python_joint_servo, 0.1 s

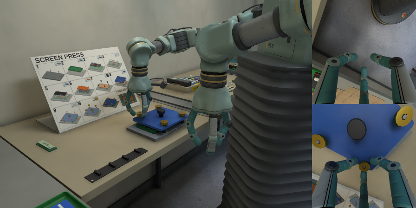R joints 74 18 -79 73 -142 110 154, 579 -99 858, 0 0 -100, 73 68 0, 35, tips 0 -26 146, 22 13 147, -23 12 147. L joints 109 51 -124 112 -109 81 -130, 452 291 921, 0 0 -100, -96 -29 0, 36, tips 0 26 146, 23 -13 147, -23 -13 147. Torso joints 374. Base. Camera 675 832 1229, -16 -93 -34, -99 16 0
right.servo_j([1.284, 0.319, -1.378, 1.267, -2.486, 1.927, 2.687])
right.gripper.move(0.035)
right.move_thumb(0.000, -0.026, 0.146)
right.move_index(0.022, 0.013, 0.147)
right.move_middle(-0.023, 0.012, 0.147)
left.servo_j([1.905, 0.898, -2.173, 1.957, -1.902, 1.406, -2.268])
left.gripper.move(0.036)
left.move_thumb(0.000, 0.026, 0.146)
left.move_index(0.023, -0.013, 0.147)
left.move_middle(-0.023, -0.013, 0.147)
torso.move(0.374)
base.move(0.000, 0.000, 0.000)

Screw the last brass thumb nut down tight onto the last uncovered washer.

right.servo_j([1.284, 0.319, -1.378, 1.267, -2.486, 1.926, 2.685])
right.gripper.move(0.026)
right.move_thumb(0.000, -0.022, 0.146)
right.move_index(0.018, 0.011, 0.147)
right.move_middle(-0.018, 0.010, 0.147)
left.gripper.move(0.037)
left.move_thumb(0.000, 0.027, 0.146)
left.move_index(0.023, -0.014, 0.147)
left.move_middle(-0.023, -0.013, 0.146)
